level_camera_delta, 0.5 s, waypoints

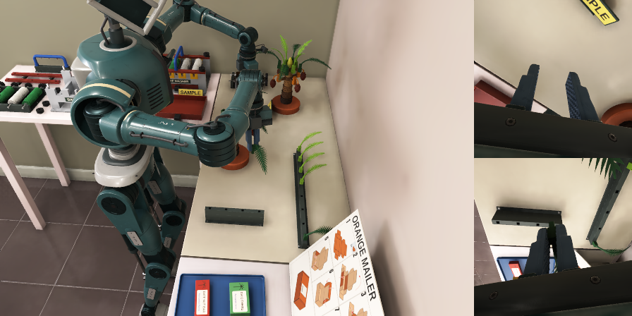R 52 738 891, 5 98 -20, 97 0 25, 10. L 45 813 1392, 0 100 1, 39 1 -92, 35. Base. Camera 1823, 0 66 75, 100 0 0

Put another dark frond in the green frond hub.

R434461585497582500490 L500499500 B500500500
